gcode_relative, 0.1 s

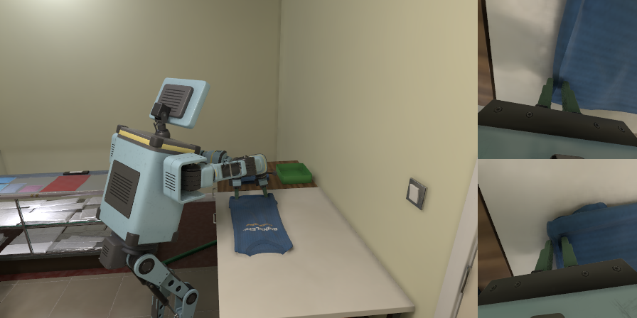R 675 -150 28, 17 -15 -98, -64 -76 1, 18. L 538 -36 29, -1 -1 -100, -64 -77 1, 18. Base. Camera -629 -1207 875, 67 66 -34, 70 -72 -1

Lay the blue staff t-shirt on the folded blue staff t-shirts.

T1 G91 G1 X0.2 Y0.7 Z0.5 A0.0 B0.0 C0.0 S25.9
T2 G91 G1 X1.0 Y1.0 Z0.2 A0.0 B0.0 C0.0 S25.8
